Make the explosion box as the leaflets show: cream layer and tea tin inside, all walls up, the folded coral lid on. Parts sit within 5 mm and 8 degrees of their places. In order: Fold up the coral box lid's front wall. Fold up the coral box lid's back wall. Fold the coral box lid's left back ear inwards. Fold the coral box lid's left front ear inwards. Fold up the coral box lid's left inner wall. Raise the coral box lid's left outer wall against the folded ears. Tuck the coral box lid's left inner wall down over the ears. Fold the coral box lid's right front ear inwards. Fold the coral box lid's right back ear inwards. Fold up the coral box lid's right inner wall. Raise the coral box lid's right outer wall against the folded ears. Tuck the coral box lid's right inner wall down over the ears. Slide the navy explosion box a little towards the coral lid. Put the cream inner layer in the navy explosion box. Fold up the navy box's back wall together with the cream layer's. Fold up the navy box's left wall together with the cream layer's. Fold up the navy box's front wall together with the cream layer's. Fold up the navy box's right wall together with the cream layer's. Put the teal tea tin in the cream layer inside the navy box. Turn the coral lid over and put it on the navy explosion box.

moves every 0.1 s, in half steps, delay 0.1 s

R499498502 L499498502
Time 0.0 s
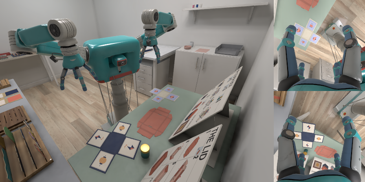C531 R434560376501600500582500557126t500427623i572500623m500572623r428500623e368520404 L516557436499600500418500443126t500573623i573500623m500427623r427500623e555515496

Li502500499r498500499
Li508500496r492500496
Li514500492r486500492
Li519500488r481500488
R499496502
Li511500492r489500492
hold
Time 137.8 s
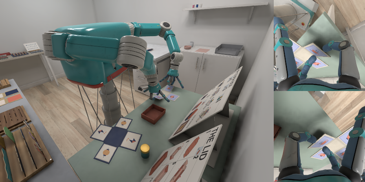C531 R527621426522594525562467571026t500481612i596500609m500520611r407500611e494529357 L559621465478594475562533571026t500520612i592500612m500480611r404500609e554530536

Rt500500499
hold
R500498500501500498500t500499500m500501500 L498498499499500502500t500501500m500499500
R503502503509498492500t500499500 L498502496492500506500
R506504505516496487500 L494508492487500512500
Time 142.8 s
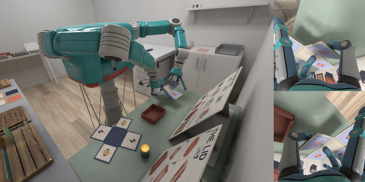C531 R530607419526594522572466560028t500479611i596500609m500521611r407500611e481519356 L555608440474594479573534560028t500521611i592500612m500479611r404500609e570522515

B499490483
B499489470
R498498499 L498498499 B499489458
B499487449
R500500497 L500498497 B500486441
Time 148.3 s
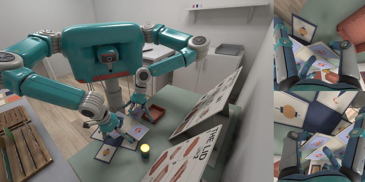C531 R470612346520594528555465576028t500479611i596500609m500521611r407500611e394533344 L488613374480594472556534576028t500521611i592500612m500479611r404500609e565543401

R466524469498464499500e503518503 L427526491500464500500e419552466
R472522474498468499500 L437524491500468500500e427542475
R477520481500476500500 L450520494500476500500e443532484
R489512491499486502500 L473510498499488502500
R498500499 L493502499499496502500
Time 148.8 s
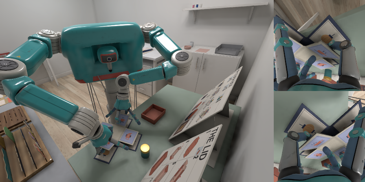C531 R462619338512594533532465588028t500479611i596500609m500521611r407500611e395538345 L472620372489594468532533589028t500521611i592500612m500479611r404500609e548553395

hold
hold
hold
L500496503
R500500500 L500498503
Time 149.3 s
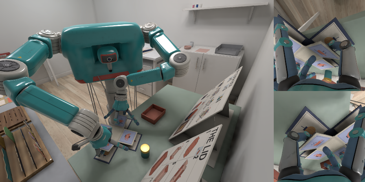C531 R462619338511594532531466589028t500479611i596500609m500521611r407500611e395538345 L472620372489594468531534589028t500521611i592500612m500479611r404500609e548553396

R500510500500504500500 L503510500500502500500
R500520503 L506522500501504498500
R500520503500504500500 L506520500
R499512502 L500512500500502500500
R499506502 L499506502
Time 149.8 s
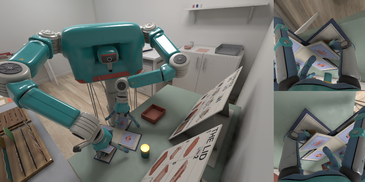C531 R462623338512594532534465588028t500479611i596500609m500521611r407500611e395541345 L473624371489594469533533588028t500521611i592500612m500479611r404500609e549555396

R500502500 L500502503
R498498496 L502498507
R495494488 L504498514
R493492481 L508494522
R491490477 L510490529
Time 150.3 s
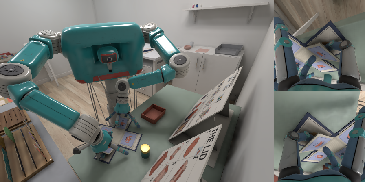C531 R461623336512594532534466588028t500479611i596500609m500521611r407500611e395541346 L473625373488594469534533588027t500520611i592500612m500479611r404500609e550556397

R489486475 L510486529
R488480474t500501500m500499500r497500497 L508480528t500499500m500501500
R489464475t500503499m500496498r498500498 L507464526t500497499i503500497m500504498r501500501
R490448481497494500500t500503500m500497500r497500497 L509450518498504499500t500497500i504500496m500503500r499500500
R472450502486470507500t500503499i499500500m500496498r497500498e488446490 L516466490500528497500t500497499i503500497m500504498r501500501
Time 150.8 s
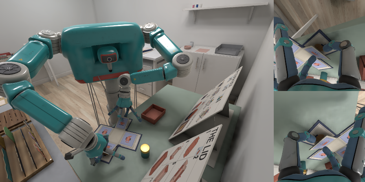C531 R459617329512594532534466588024t500481611i596500609m500519611r407500612e394538345 L476619380488594469534534588024t500519611i592500612m500481611r404500609e554553398

R453462525476444516500t500501501i500500499m500500501r496500497 L525490461502554494500t500501500i504500496m500500501r500500499
R445468535470434520500i501500499 L529500446504566493500t500500501
R444470536470432520500m500501501 L528502445505568491500t500500501m500499501r498500498
R448478534473436517500 L527500447505568491500
R456492534476442516500 L529500446504568493500
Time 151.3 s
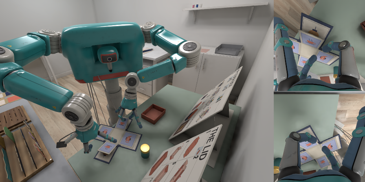C531 R445608335486599508485490598022t500483612i597500608m500518611r405500610e389521343 L482617369480596480576528559022t500518612i592500612m500482611r407500611e559538396

R476520529481456513500t500500499e517488501 L529502446504568493500
R492542525488472508500 L528502445504568493500r497500497
R500534516495486503500 L528502445502568491500
L528502448502570491500
L525502448504570493500
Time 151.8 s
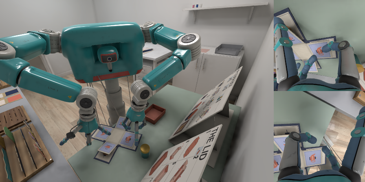C531 R440615340478597490457500590022t500483611i597500608m500518611r405500610e392522343 L490618354480598497598520503022t500518612i592500612m500482611r406500611e554534393

R499496502 L524502452504564493500
L516500472502540494500
L505498491
hold
hold
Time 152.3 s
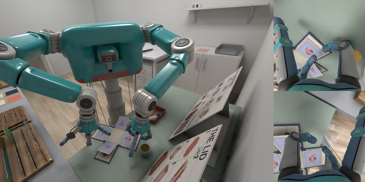C531 R440615340478597490457500590022t500483611i597500608m500518611r405500610e392522343 L494619346484598507593517468022t500518612i592500612m500482611r406500611e549537391

R500520503
R500538503499500502500
R496536502
R493526499
R488522495
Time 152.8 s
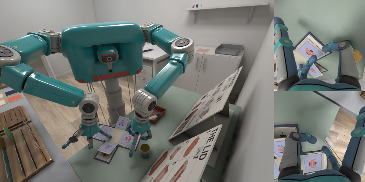C531 R440621340478597490457500590022t500483611i597500608m500518611r404500609e393527344 L494619346484599506593517468022t500518612i592500612m500482611r406500611e549537391

R484526494r501500501
R487522497r503500502
R493516499498502506500
R496512502r508500508
Rr509500509
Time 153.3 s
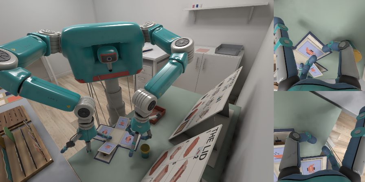C531 R438624339482598491457500590022t500483611i597500608m500518611r397500601e390528343 L494619346484599506593517468022t500518612i592500612m500482611r406500611e549537391

Rr510500510 L500502500500502500500
R497510503r511500510 L501524498499504502500
Rr512500511 L502548501
Rr512500511 L500544503
R496510502r512500510 L496526502
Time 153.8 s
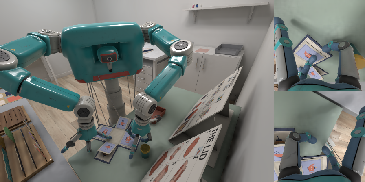C531 R439624340483598491457501590022t500483611i597500608m500518611r399500604e390528343 L494626346484598506592518466022t500518612i592500612m500482611r406500611e547542391

Rr513500510 L489510504e490500497
Rr513500510 L482504509
R494512500r512500509 L484496507502502507500t500502502i504500496
Rr513500509 L491488505504502511500
R494510500 L493486502506500515500i502500498
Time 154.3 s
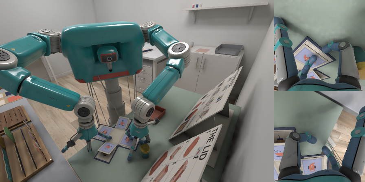C531 R439624340483598491457501590022t500483611i597500608m500518611r401500606e390528343 L492627347481598506592520466023t500519611i592500612m500482611r406500611e547542391

L496484502507500519500
Rr511500508 L496482502506500521500t500497499
R492512501r512500508 L495480503508500522500t500496498i502500498
Rr512500508 L493474502509500523500
Rr513500508 L489472504509500523500t500495497
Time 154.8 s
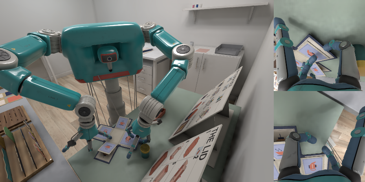C531 R440623340483598491457501590022t500483611i597500608m500518611r403500607e390528343 L491622347465593513587538468025t500521613i591500613m500482611r406500611e552545394

R490512499r514500509 L485470506508500525500t500494496
Rr513500509 L481470507509502526500t500493496
R491514498 L475468508511502525500
L468468510509500523500t500494498
L460470513508500522500
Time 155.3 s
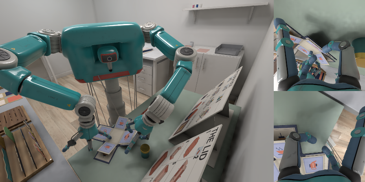C531 R440623340484598491457501590022t500483611i597500608m500518611r405500609e390528343 L488614348446582520577558472020t500516608i590500614m500482611r406500611e554548397

L455472517507502519500t500499502
R493512499r512500509 L449474520506502515500t500502504
L446478520507502514500t500505506e491506498
L445486522507500514500t500507507e488508495
Rr513500510 L445496522505500512500t500508508
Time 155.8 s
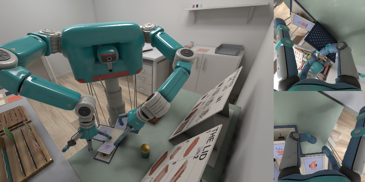C531 R440623340483598491457501590022t500483611i597500608m500518611r404500608e390528343 L477607353434571524567570475016t500512607i590500614m500482611r406500611e553550396

Rr514500511 L451500518504500511500t500506505
L462506515502500510500t500504503
Rr513500511 L470508511502500507500
R496512502 L477508509502500504500
L486504504t500501500
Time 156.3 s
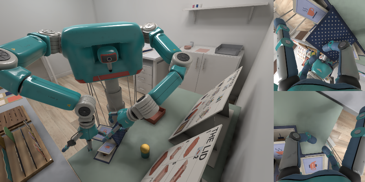C531 R440623340483598491457500590022t500483611i597500608m500518611r403500608e390528343 L465608357429565526561576477024t500520614i590500614m500482611r406500611e549555397

Rr514500511 Lt500500499
Rr515500511 Lt500499498
Lt500498498
hold
Rr513500509 Lt500498499
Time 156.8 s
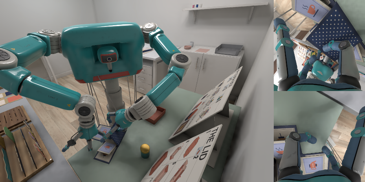C531 R440623340483598491457501590022t500483611i597500608m500518611r404500609e390528343 L464609357428565526561576477023t500519612i590500614m500482611r406500611e549555396

Rr512500509
L503498500
R496512502r513500510 L514492496498500493500
L527486489496500486500
L543488484494500485500
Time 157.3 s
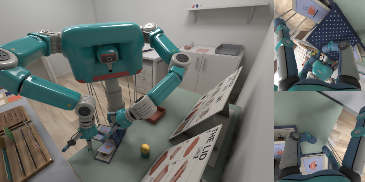C531 R440623340483598491457501590022t500483611i597500608m500518611r403500608e390528343 L467608356431568525563574476022t500518611i590500614m500482611r406500610e550552396

L552494481493500484500
L555502481494500485500e515474497
L551510483496500486500
L545514483496500486500r497500497
L540508487494500485500
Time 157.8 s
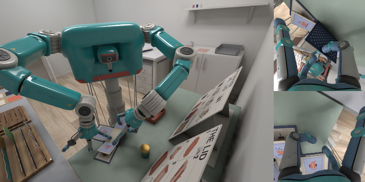C531 R440623340483598491457501590022t500483611i597500608m500518611r403500608e390528343 L480609351441578521573563473022t500518611i590500614m500482611r406500610e554547396

L533482486493500481500
R497512500 L526460493491496474500t500503500m500497500
L522472521495472475500
L521496549500446482500t500503500e558448525
L519508561502436486500
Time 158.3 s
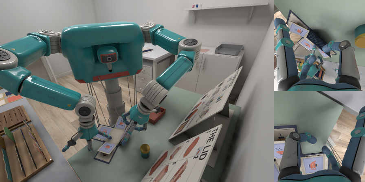C531 R440623340483598491457501590022t500483611i597500608m500518611r403500608e391528343 L489606352456589510588545482026t500520611i590500614m500480611r406500610e563534398

R496512502r514500510 L517508561502434486500m500499500
L506508558503436487500
Rr513500510 L499512557505436488500e511498509
L488516555507434488500e500528503
L478520552507432488500
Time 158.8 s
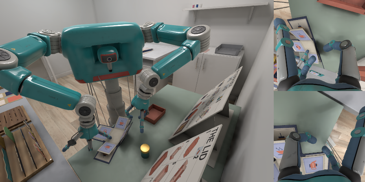C531 R440623340483598491457501590022t500483611i597500608m500518611r404500608e391528343 L492609368470595488587532537028t500521611i590500614m500479611r406500610e568530401

L463526550509430489500
L453528549509430492500
L449528548509430492500
L449528548509430492500
L465520533507450495500
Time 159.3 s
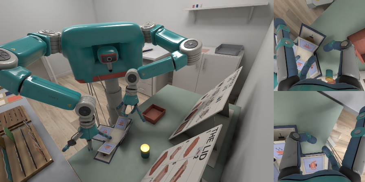C531 R440623340483598491457501590022t500483611i597500608m500518611r404500609e390528343 L481616382489598483548520585028t500521611i590500614m500479611r406500610e554546395

Rr512500509 L484508513504478498500
L499500502
L500498500500500500500
Rr513500509
L500500500
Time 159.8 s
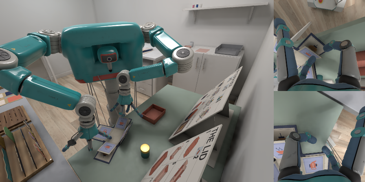C531 R440623340483598491457501590022t500483611i597500608m500518611r404500608e391528343 L477618385494598483534518592028t500521611i590500614m500479611r406500610e551548395

L498520499
Rr513500510 L494546498502498501500t500498500i506500495m500502500r498500498
Rr512500509 L494548500t500498499m500502499e488528505
L499534502t500499500m500501500
Rr513500510 L500516494t500499499m500502499
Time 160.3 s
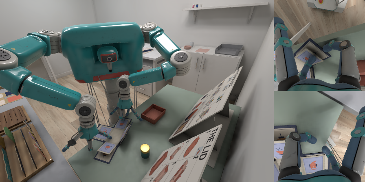C531 R440623340483598491457501590022t500483611i597500608m500518611r404500608e391528343 L476627385494598484533517593025t500519610i594500611m500480611r406500611e550553396

Rr514500510 L496506486t500497499i499500500m500507497r499500499
L496500483494500500500t500494498i496500503m500511494r502500502
L497492487489498504500t500494498i494500505m500510494r505500504
Rr514500511 L499486492485498506500t500493498i495500504m500507497r505500504
Rr513500510 L501484493482500506500t500500501i504500497m500493505r496500497
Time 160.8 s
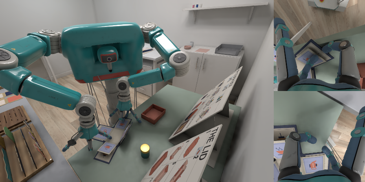C531 R440623340483598491457501590022t500483611i597500608m500518611r404500609e391528343 L476627383492598480532521592014t500518610i589500615m500490605r410500614e550553396

R494512500r513500510 L499482492479500506500t500500501i504500497r495500496
L499480492478500508500t500499501r496500497
L499476492477500509500i503500497r497500497
Rr512500509 L498474490474500509500t500495499i503500497r497500497
L497470487474500509500t500494498i503500497
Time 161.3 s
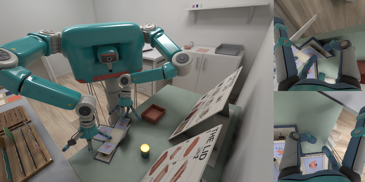C531 R440623340483598491457501590022t500483611i597500608m500518611r404500609e391528343 L476622382486592462531540586026t500522614i592500612m500483611r406500611e554555399

L496468483474500509500t500493497e509498505
L494468476475500508500t500492496
L490468471475500508500t500493497
L488470461478500508500t500495499
Rr510500508 L486472457481500507500t500499502
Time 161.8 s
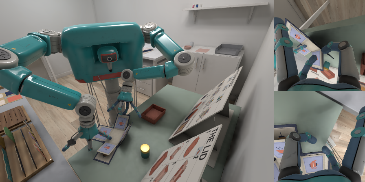C531 R440623340483598491458501591022t500483611i597500608m500518611r405500610e391528343 L474613378479580443527560575017t500513606i592500613m500482611r404500608e556554400

L485474453482498506500t500503505
Rr510500507 L484476450486498504500t500506507
Rr508500506 L483482446488500505500t500508508e486490488
Rr508500507 L481488445488500505500t500506505e486492488
Rr509500507 L485496453489500504500t500504503
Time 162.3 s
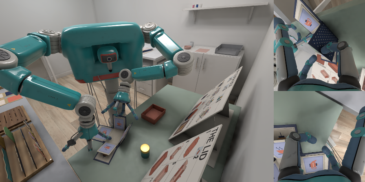C531 R440623340483598491458501591022t500483611i597500608m500518611r406500610e390528343 L470607365476570433523571566020t500516612i592500613m500482611r404500608e553553397

Rr509500506 L487504460490500502500t500503502
Rr509500506 L489508467492500504500
Rr509500506 L492508475495500503500t500501500
Rr510500507 L494506485t500500499
Rr511500508 L498500493
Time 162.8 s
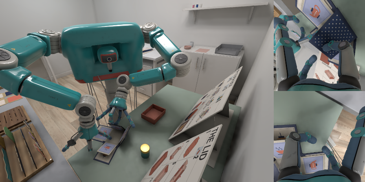C531 R440623340483598491458501591022t500483611i597500608m500518611r404500608e391528343 L466609356474565428521576561024t500520614i592500613m500482611r404500608e550555397

Rr510500507 Lt500499498
Rr511500508
hold
Lt500499499
Rr510500508
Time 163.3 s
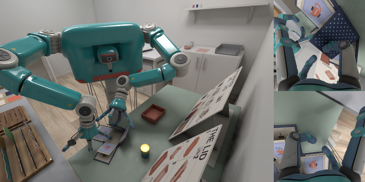C531 R440623340483598491458501591022t500483611i597500608m500518611r405500608e391528343 L466609355474564428521576561022t500518611i592500613m500482611r404500608e550555397

hold
L502494510504500498500
L508488525511500496500
L515488538516500493500e509476495
L518492549518500494500t500500501e513478497
L520500554515500494500
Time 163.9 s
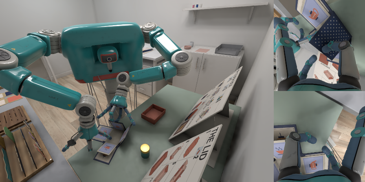C531 R440623340483598491458501591022t500483611i597500608m500518611r404500608e391528343 L468607362477571434524570567022t500518611i592500613m500482611r404500608e552551396

Rr511500509 L519508552515500494500
L515514547514500496500
L513514540514500496500
Rr510500508 L513492534518500494500
L510464529526500491500
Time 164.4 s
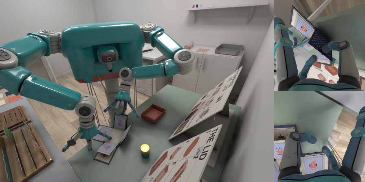C531 R440623340483598491458501591022t500483611i597500608m500518611r404500609e391528343 L473610375480581445527559576022t500518611i592500613m500482611r404500608e555551398

R506496508r509500508 L511462515523520485500
R520472514 L518482500514548483500e525426492
R522456514 L524494494511564483500
R511448509r499500500 L523496491510566482500
R498464509497520500500r495500496e500472500 L521498491508568481500
